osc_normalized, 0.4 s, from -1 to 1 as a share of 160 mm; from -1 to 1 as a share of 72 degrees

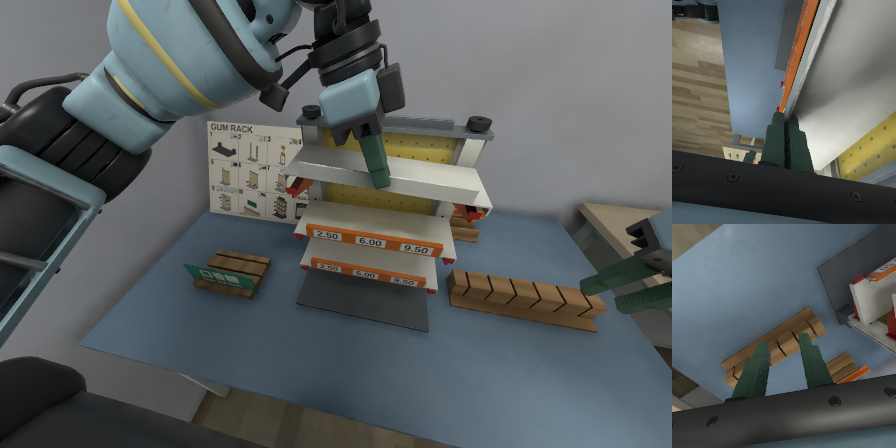R 433 -295 261, 14 16 -98, 29 94 20, 32. L 482 12 365, 0 -37 -93, 100 -1 0, 3. Base. Head 12 43. Camera 218 17 522, 71 15 -69, 21 -98 0

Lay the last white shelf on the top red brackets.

[0.000, 0.000, 0.000, 0.000, 0.000, 0.000, 0.42, 0.005, 0.025, -0.046, -0.012, 0.000, 0.000, 1.00, 0.000, 0.000, 0.000, 0.000, 0.000]
